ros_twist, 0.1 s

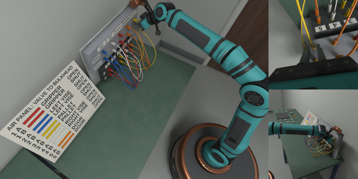R 917 -141 219, 70 9 -71, -12 99 0, 23. Camera 429 518 897, 29 -39 -87, -78 -62 2

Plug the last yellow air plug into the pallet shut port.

twist: {linear: {x: -0.136, y: 0.003, z: 0.093}, angular: {x: -0.03, y: 0.09, z: 0.00}}
gripper: {position: 0.023}
